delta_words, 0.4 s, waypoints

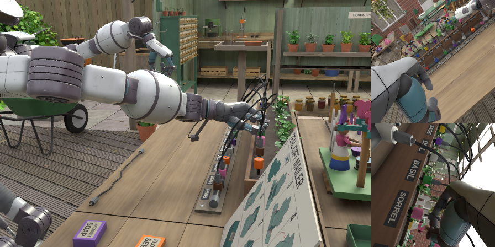R 246 339 1095, 79 26 -55, 60 -15 79, 0, tips 25 43 132, 28 69 134, 8 56 79. L -111 265 1669, -1 100 0, -92 -1 39, 9, tips 24 -37 133, 26 -80 135, 9 -54 93. Base. Camera 499, 0 28 96, 100 1 0

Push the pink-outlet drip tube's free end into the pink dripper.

R left 4 away 1 tipnear 2 tipleft 2t507528483i505475484m500500500 L right 0 tipaway 0t500500500i500500500m500500500
